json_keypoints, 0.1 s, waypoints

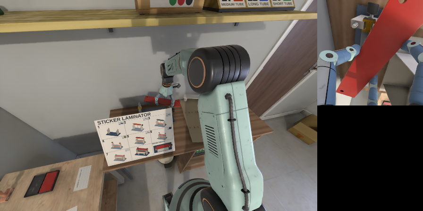R 569 -5 186, 8 0 -100, -89 44 -7, 85, tips 0 -27 148, 49 38 146, -48 38 146. Base. Camera 47 188 715, 67 -19 -72, -27 -96 0
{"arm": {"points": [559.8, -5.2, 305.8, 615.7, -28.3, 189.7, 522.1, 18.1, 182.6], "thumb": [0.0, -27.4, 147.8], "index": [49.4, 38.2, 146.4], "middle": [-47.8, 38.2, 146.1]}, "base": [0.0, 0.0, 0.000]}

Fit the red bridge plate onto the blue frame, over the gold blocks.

{"arm": {"points": [587.5, 31.4, 309.7, 636.6, 22.9, 191.7, 549.2, 41.1, 187.9], "thumb": [0.0, 2.8, 133.5], "index": [37.3, 19.4, 146.5], "middle": [-35.4, 18.5, 145.8]}, "base": [0.6, 0.5, 0.000]}
